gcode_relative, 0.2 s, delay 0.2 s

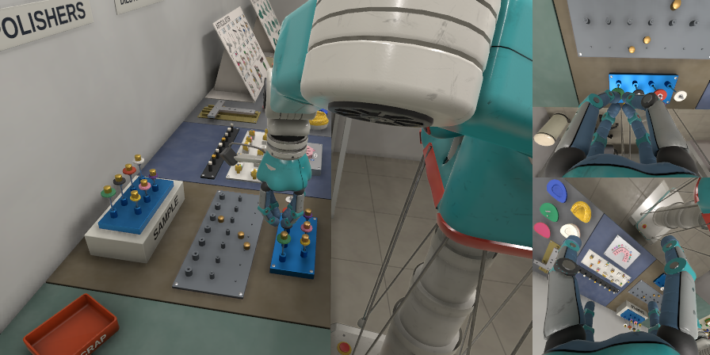R 353 -223 1182, 0 0 -100, 0 100 0, 126, tips 0 -73 123, 72 0 123, 0 72 123, -72 0 123. L 375 217 959, 0 0 -100, 79 -61 0, 8, tips 0 11 123, 11 0 124, 0 -11 123, -11 0 123. Camera 293 676 1341, 20 -81 -55, -96 -26 4

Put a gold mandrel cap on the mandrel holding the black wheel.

T2 G91 G1 X31.0 Y-13.7 Z-17.9 A0.0 B0.1 C2.0 S20.7
T2 M100 (middle) 0.0 -0.9 -0.3
